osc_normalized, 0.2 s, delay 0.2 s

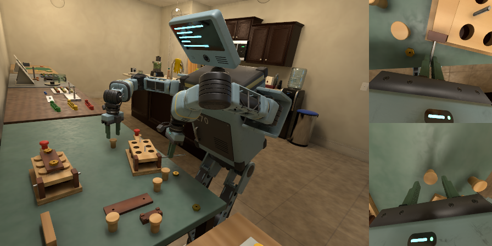R 450 -367 79, 0 0 -100, -93 -37 0, 55. L 311 -34 76, 13 -5 -99, -29 -96 1, 7. Base. Camera 831 620 512, -64 -71 -31, -76 64 10

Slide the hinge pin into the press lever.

[0.000, 0.000, 0.000, 0.000, 0.000, 0.000, 0.01, 0.004, 0.000, -0.001, 0.000, 0.000, 0.000, 0.99, 0.000, 0.000, 0.000]
